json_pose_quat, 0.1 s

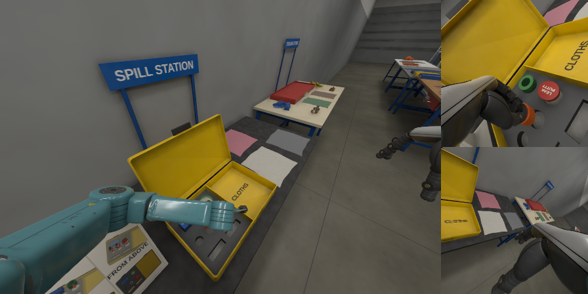R 400 -335 468, 0 0 -100, 100 0 0, 96, tips 15 -12 123, 21 106 124, 4 106 125. L 402 111 122, 0 0 -100, -71 -70 0, 14, tips 15 -31 124, 22 -60 125, 4 -61 125. Base. Camera 115 15 701, 79 14 -60, 17 -99 0
{"right": {"position": [0.400, -0.335, 0.468], "rotation": [0.001, 0.707, 0.707, 0.000], "gripper": 0.096, "thumb": [0.015, -0.012, 0.123], "index": [0.021, 0.106, 0.124], "middle": [0.004, 0.106, 0.125]}, "left": {"position": [0.402, 0.111, 0.122], "rotation": [0.001, -0.922, 0.386, 0.001], "gripper": 0.014, "thumb": [0.015, -0.031, 0.124], "index": [0.022, -0.060, 0.125], "middle": [0.004, -0.061, 0.125]}, "base": [0.000, 0.000, 0.000]}

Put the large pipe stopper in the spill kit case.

{"right": {"position": [0.400, -0.334, 0.468]}, "left": {"position": [0.400, 0.110, 0.100], "rotation": [0.002, -0.923, 0.385, 0.001], "gripper": 0.000, "thumb": [0.016, -0.044, 0.120], "index": [0.020, -0.053, 0.123], "middle": [0.004, -0.057, 0.124]}}
